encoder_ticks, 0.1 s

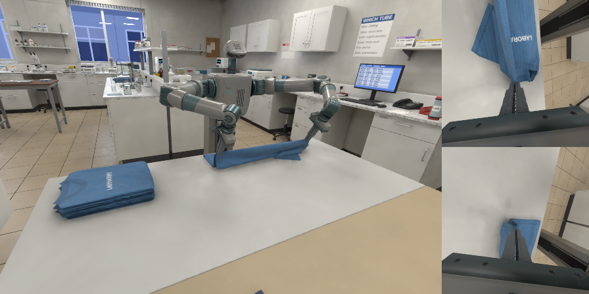R joints 94 44 -101 87 -68 102 -47, 555 -310 100, -45 0 -89, -89 -1 45, 4. L joints 102 43 -114 88 -63 95 -50, 551 316 100, -45 0 -89, -89 0 45, 3. Torso joints 646. Base. Camera 1477 -746 555, -83 40 -38, 42 91 4
3116,2548,903,3042,1270,3205,1517,4,3210,2539,747,3052,1333,3124,1485,3,646,0,0,2048

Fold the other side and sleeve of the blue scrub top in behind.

3107,2521,903,2983,1262,3212,1485,4,3195,2514,751,2994,1332,3132,1454,4,646,0,0,2048
